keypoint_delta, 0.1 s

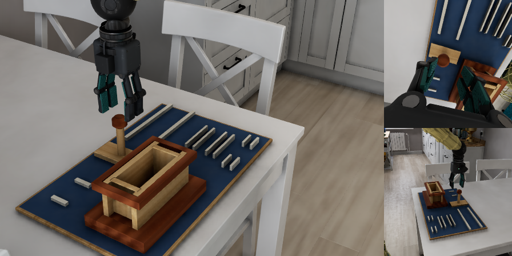R -141 540 965, 1 100 -1, 85 -1 -53, 56. Camera 1448, 1 52 85, 100 -2 0

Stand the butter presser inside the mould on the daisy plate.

R493502517503499500495501505
